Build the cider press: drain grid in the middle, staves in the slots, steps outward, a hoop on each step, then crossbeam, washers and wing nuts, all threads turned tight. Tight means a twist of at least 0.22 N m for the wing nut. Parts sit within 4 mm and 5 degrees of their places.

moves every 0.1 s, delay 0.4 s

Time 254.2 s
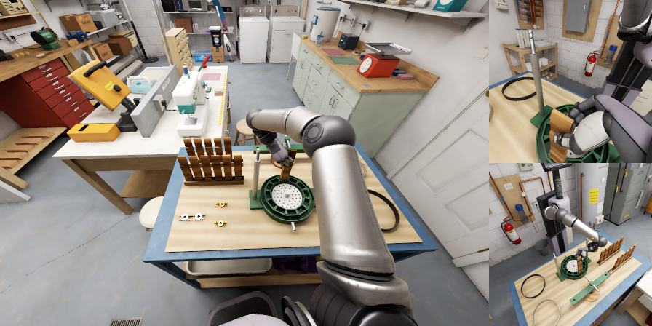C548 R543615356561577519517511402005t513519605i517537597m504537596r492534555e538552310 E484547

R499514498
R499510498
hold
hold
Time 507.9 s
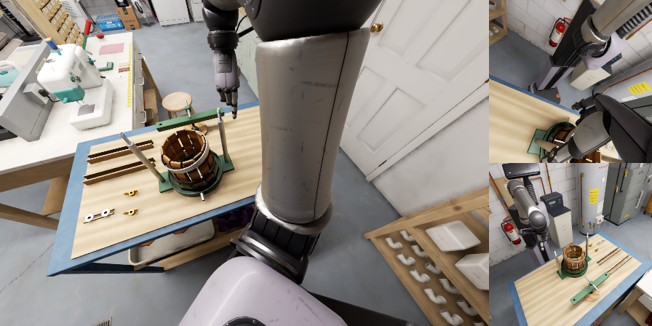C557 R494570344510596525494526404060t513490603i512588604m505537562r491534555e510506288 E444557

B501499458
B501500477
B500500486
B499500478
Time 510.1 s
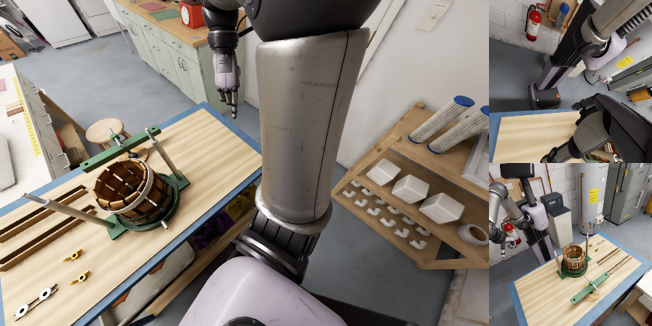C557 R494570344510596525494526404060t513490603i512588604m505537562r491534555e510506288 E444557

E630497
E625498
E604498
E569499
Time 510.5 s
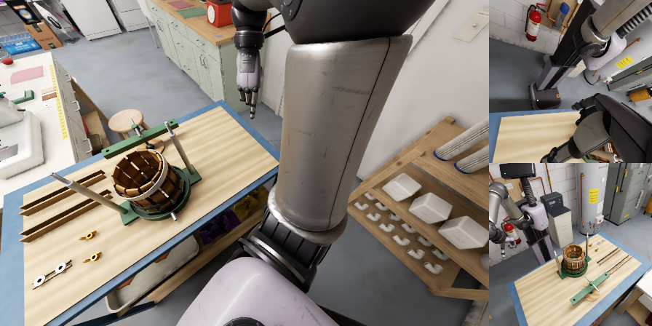C557 R519570342516596522473526407060t513490603i512588604m505537562r491534555e522506284 E457556

hold
hold
hold
hold
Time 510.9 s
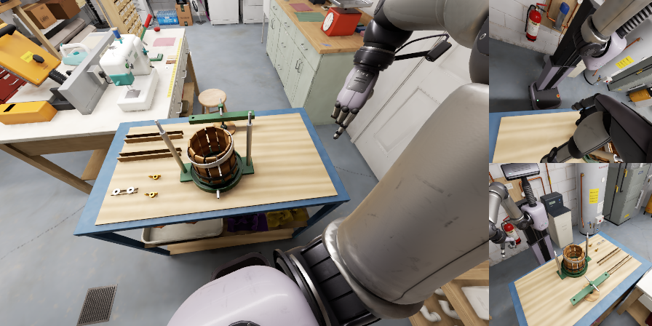C556 R570570319524596512432526432060t513490603i512588604m505537562r491534555e545506266 E485556

hold
hold
hold
hold
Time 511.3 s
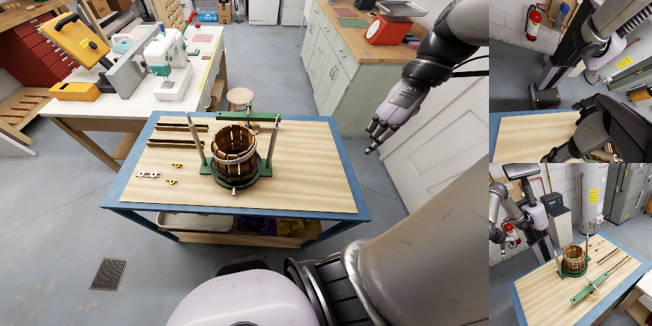C556 R577570313525596510426526438060t513490603i512588604m505537562r491534555e548506262 E490556

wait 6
R488503506499500502500t500509501i501496501
R476507514498499504500t500517501i501488501
R463512521499497509500i500488501
R456514524500495514500t500513500i500491499
R453516523502493520500t500513500i500492499e509508515
R452516519503491524500t500507500i500490500e514508514
R452518513504491526500t500506500i500493500e517509511
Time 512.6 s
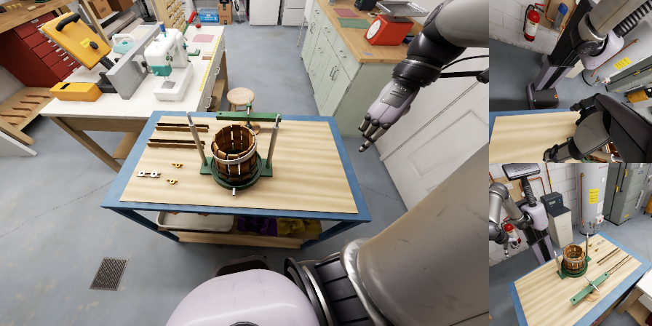C556 R571572317521597509426522436041t513503604i513577606m505537562r491534555e547507265 E490556

R451519509505491527500i500495500e520508509
R451522506508492526500t500502500i500496500e520508506
R451525505511493525500t500503500i500495500e521508505
R451529506515494523500t501514497i502484497m500500498r500501498e529512503
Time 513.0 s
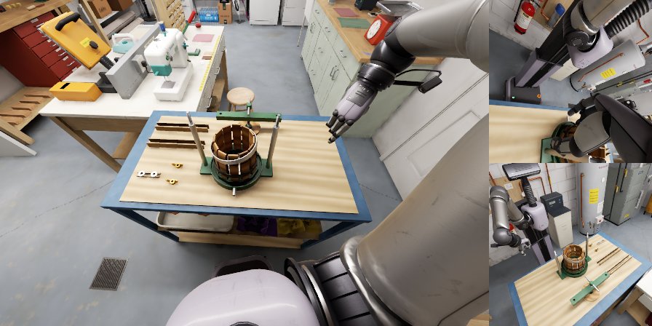C556 R551579324490599513430502429025t513514604i513566605m505537562r491534555e551510270 E490556

R452530507518495522500t500504499i500495499m500499500r500501500e542519503
R453531509520496521500t499498500i499503500m500500501r500500501e554530505
R455531510521496521500e561543509
R458530510520496519500e561556513
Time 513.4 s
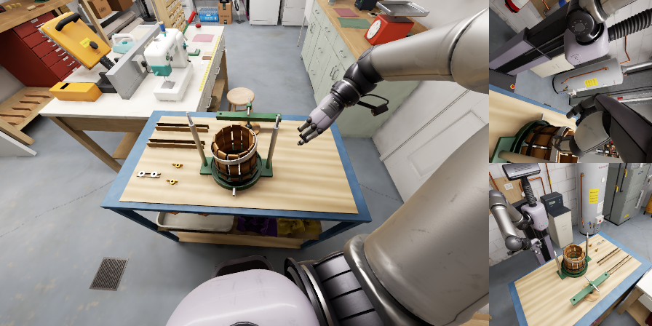C556 R536587326464591521436493423018t513518604i513560605m505537562r491534555e559513273 E490556

R462527510518496518500t500498501e555564514
R468522509515497515500e544565514
R475519509513497513500e533561512
R481517508509499509500e520548511
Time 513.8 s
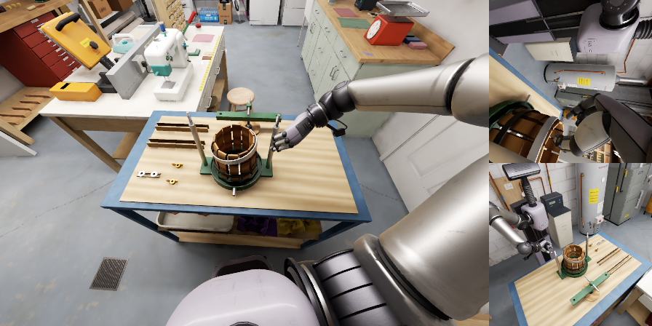C556 R519597330442572538442496418020t512517604i513562605m505537563r492534556e578526276 E490556

R486515508e508532511
R491510505502500502500
hold
hold
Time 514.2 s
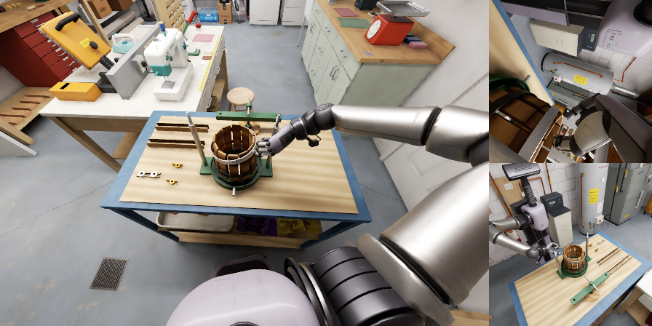C556 R509604334430555545446500416021t512516605i512563605m505537563r492534556e590546280 E490556

hold
R500503499
R500508499
R500512500
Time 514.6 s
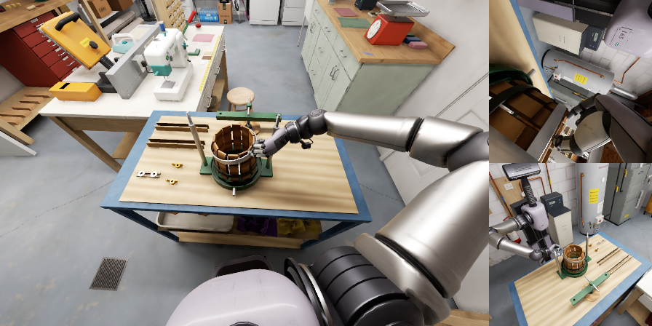C556 R507606335429553546446500416021t512516605i512563605m505537563r492534556e590550283 E490556

R500513500
R500510501t504500500
hold
Rt505499500
R499502500t506499500
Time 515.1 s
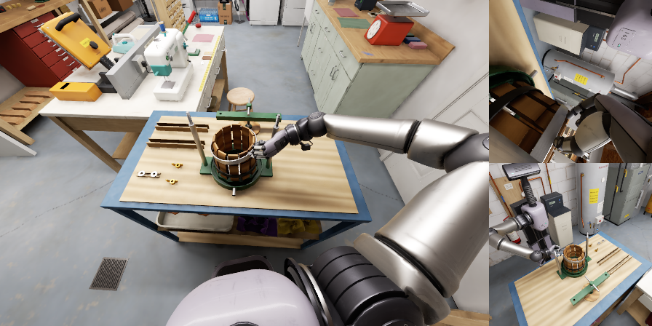C556 R507609336429552546446500416021t509516604i512563605m505537563r492534556e591553283 E490556

Rt507499500i501499500
R499503500
R500506500t508499501
R500509501
R500509501t505501500i500499500
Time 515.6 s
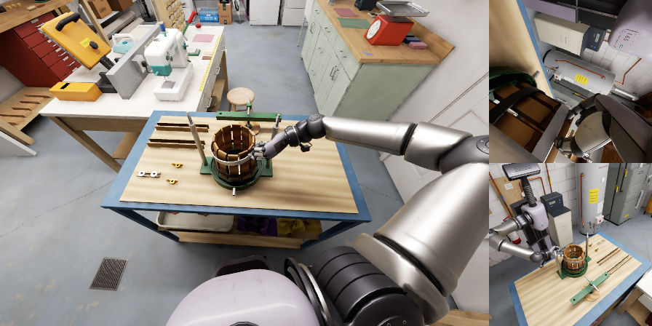C556 R508610336429552546446501416021t510516604i513563605m505537563r492534556e591554284 E490556

Rt501508499i500493499m500500499r500500499
Rt500508499i500492499m500500497r500500497
Rt501508499
R498501500t501507499i501493499m500500497
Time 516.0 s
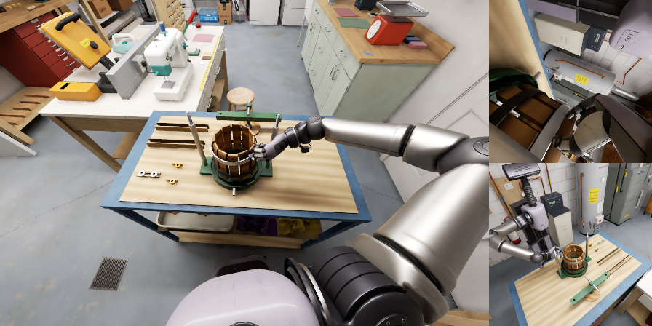C556 R508612336429553546446500416021t513516605i513563605m505537563r492534556e591555284 E490556

Ri501495499m500500497r500500498
R499500499t501504500i501497500r500500498e502504499
R504497496t501503500i500498500m500500498e508506492
R509494492i500499500r500501499e513510486
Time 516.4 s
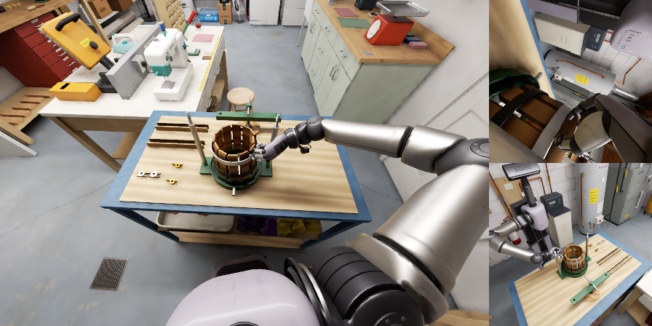C556 R508613336429552546446500416017t512518604i512559605m505537559r492534553e591556284 E490556

R509493492t501502500i500499500m500500501r500501500e512508486
R506495494t500496500i500504500m500500502r500500504
hold
Rt500496500m500500502
Rm500500504
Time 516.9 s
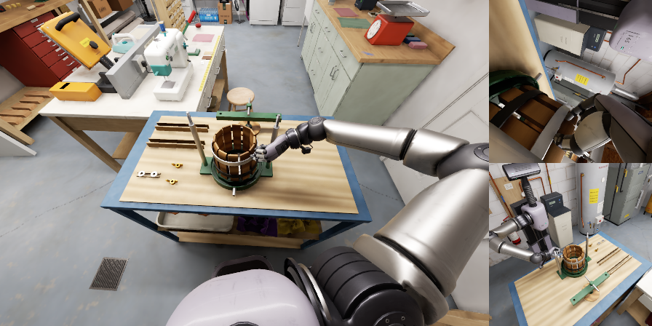C556 R510612334429553546446500416015t512520604i513559605m505537557r492534551e595558280 E490556

Rr500500501
hold
R500501494499499498500
R501503483498497495500
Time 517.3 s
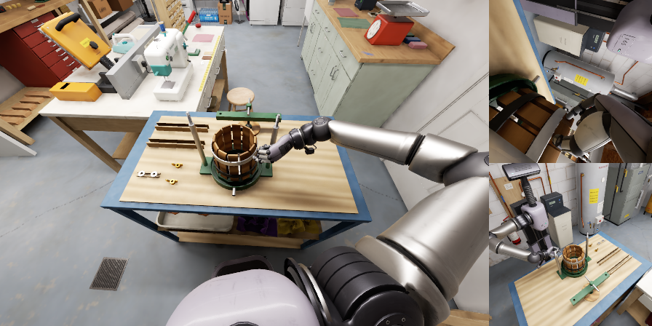C556 R511611333429553546446500416021t512516604i513563605m505537560r492534555e595559279 E490556

R501504471497495493500
R499502463497493494500
R497500461497494496500
R495499463498496499500
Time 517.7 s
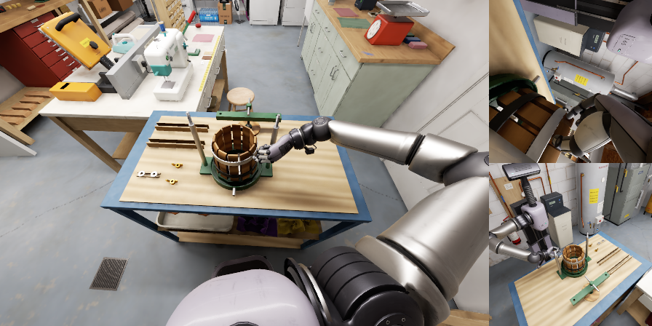C556 R511611333429554545446500416021t513516604i513563605m505537562r492534556e595559279 E490556

R495499466500500502500
R495498469501503504500
R495498472502504504500
R495497478502503503500
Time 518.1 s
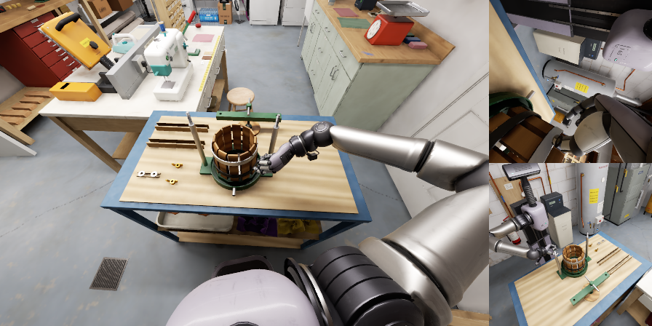C556 R511612321430560539452501412021t513516604i513563605m505537562r492534556e599560273 E490556

R495498483501503502500
R496499487501502502500
R497499488501502502500
R498499489501502502500
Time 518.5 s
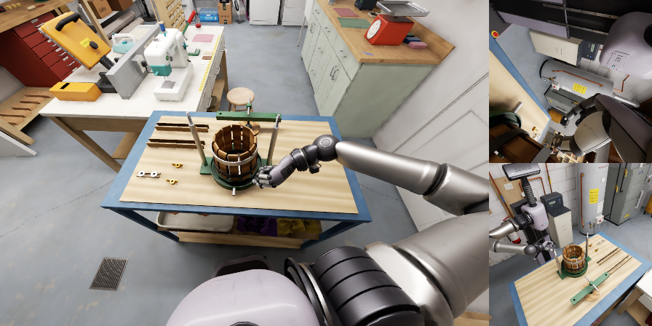C556 R510612310429556542450500414021t513516604i513563605m505537562r492534556e604571264 E490556

R498499491
R498499495500501501500
hold
hold
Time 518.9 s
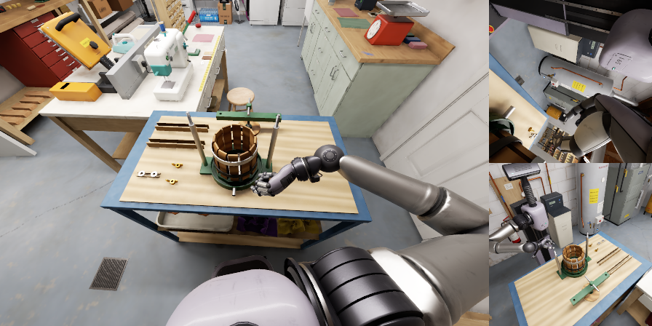C556 R509611305429554544447500415021t513516604i513563605m505537562r492534556e605581257 E490556

R499500500
hold
B501503499
B502510496
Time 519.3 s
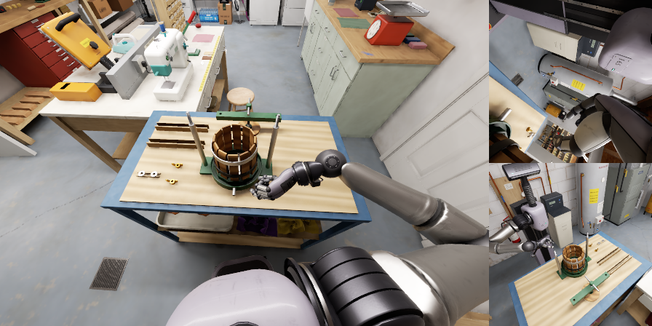C556 R509611304428553545446500416021t513516604i513563605m505537562r492534556e605584255 E490556

B505522491
B508534485
B510545480
B512554477
B514560475
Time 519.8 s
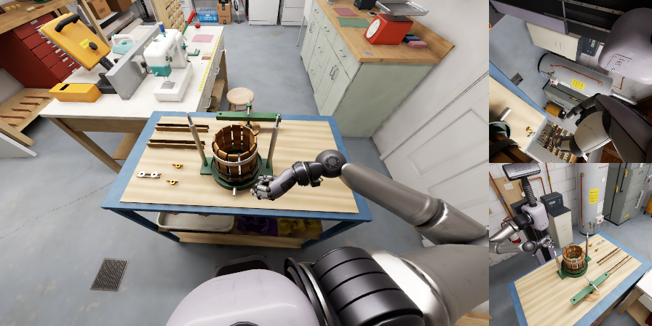C556 R508611304428553545446499416021t513516604i513563605m505537562r492534556e604584256 E490556

B516564473
B516567471
B516567471
B516565472
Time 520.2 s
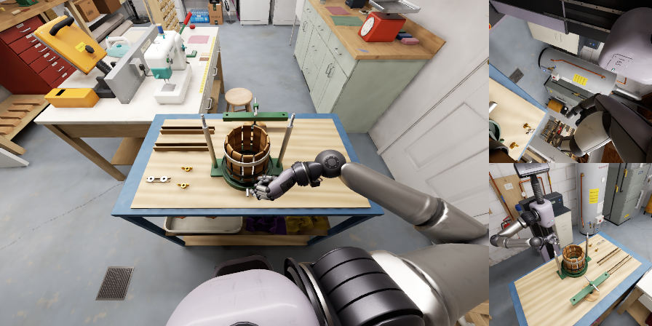C556 R508611304428553545446500416021t513516604i513563605m505537562r492534556e605583256 E490556

B515560474
B513554476
B510545480
B508535485
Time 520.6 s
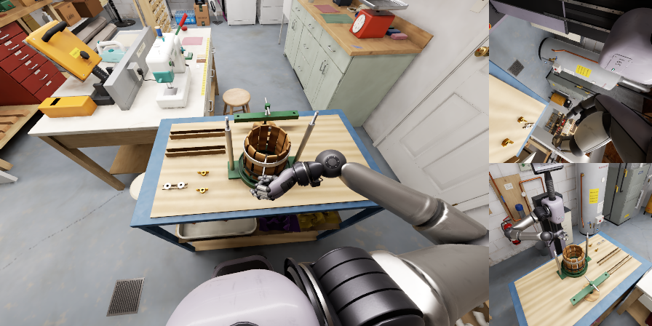C556 R509611304428553545446500416021t513516604i513563605m505537562r492534556e606584256 E490556

B505524490
B503512495
hold
hold
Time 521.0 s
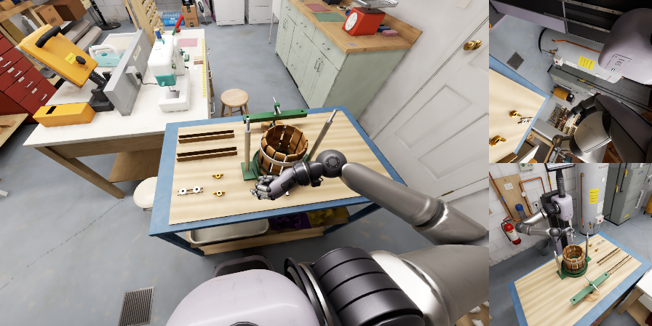C556 R509611304429553545446500416021t513516604i513563605m505537562r492534556e607584255 E490556

hold
hold
hold
hold
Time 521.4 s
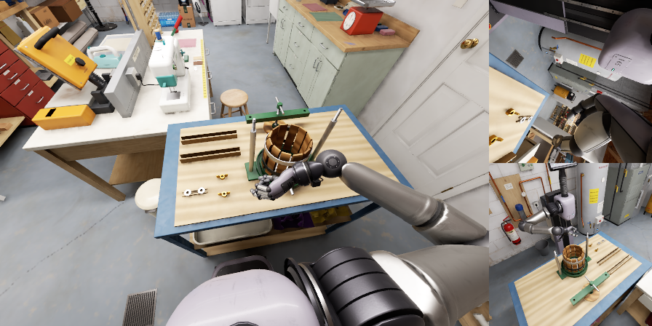C556 R509611304428553545446499416021t513516604i513563605m505537562r492534556e605584255 E490556

Rt500496501i501505501m500500505
Rt500487501i501513501m499506522
Rt500479500i505522500m499526538
Rt500478498i505521499m500547537
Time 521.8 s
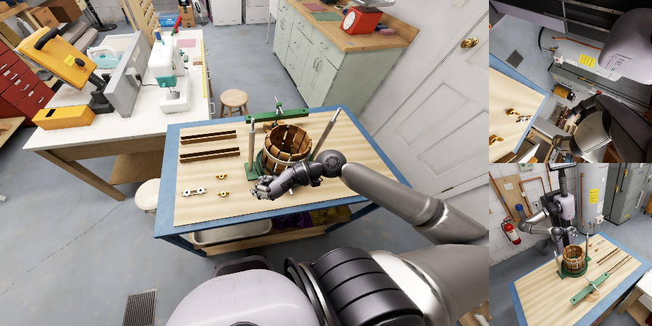C556 R509611304428553545446500416021t513516604i513563605m505537562r492534556e606584256 E490556

Rt500484498i505514498m501544522
Ri503506498m501531506
Rm500515499
hold
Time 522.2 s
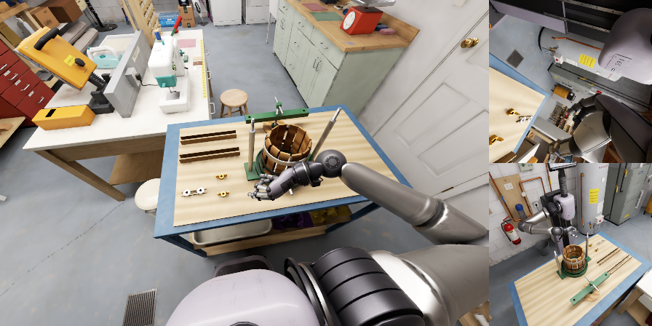C556 R509611304428553545446500416059t512498605i516583606m505557599r492534556e605584255 E490556

Rm500503500
R499496502499501499500t500505501i501496500m500493500
R499484509494506495500t500511501i501490500m500487500
R499471517489511491500t500515501m500488500
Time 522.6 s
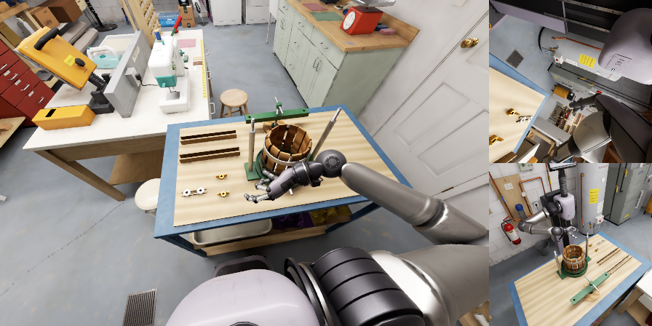C556 R509611304428553545446500416080t512490603i519586605m505589605r492534556e605584255 E490556

R499463524485517487500t500513500m500488500
R499462526483522487500t500511500i500494499m500488500
R500465526482526488500t500502500i500500499m500498500
R501468525482528491500t500511500i500494500m500495500r500500499e493470513
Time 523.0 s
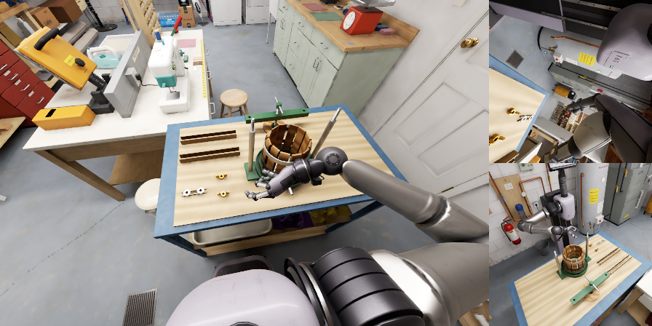C556 R509605307436561546440497420062t513502605i520576606m505578605r492534556e605579258 E490556

R503472524482529493500t500504500m500497500r500499500e493475510
R504475524482529495500i500494500r500499500e493479509
R505477523483530496500t500503500i500497500r500500501e494483507
R506479523484531498500t501515497i499492499m500493498r500501498e495487506
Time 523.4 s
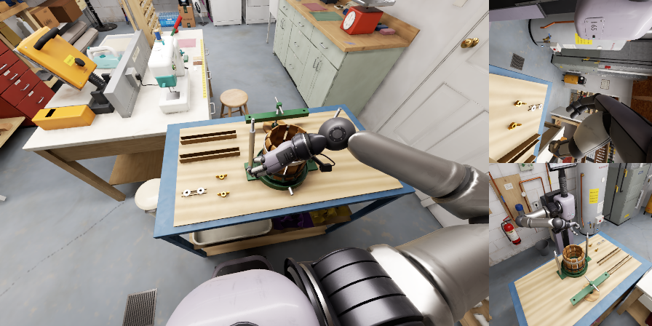C556 R510595315457577547421493440051t513508605i520573605m505571605r492534556e603564265 E490556

R507481522485531500500t500499500i500499500m500499500r500501500e496490504
R509482522486532501500t500496500e497492503
R510483522488532502500
R511484522489533503500
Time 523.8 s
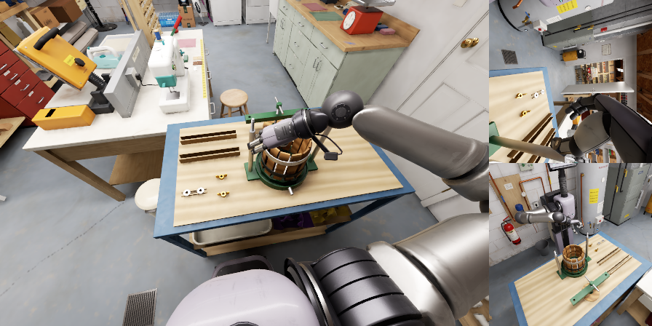C556 R513587323478588541404488473038t513516604i520567605m505566605r492534555e601558268 E490556

R512485522490533504500e499495500
R514486522491533505500e499498501
R515487522492533506500e499500502
R516488522493533506500e498496501
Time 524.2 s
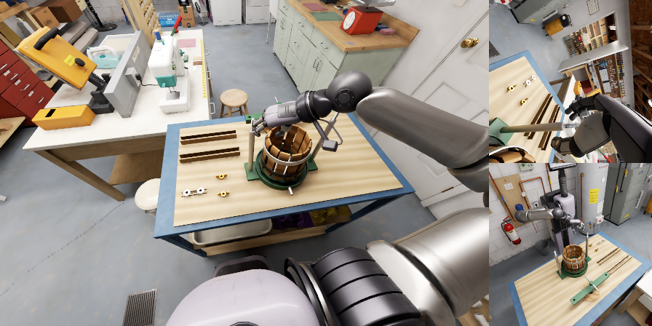C556 R518581332492594532403485518041t513512604i520567605m505566605r492534555e600554269 E490556

R516489523494534506500e497493502
R516491523495534506500
R516493525496534506500
R516495526496534507500
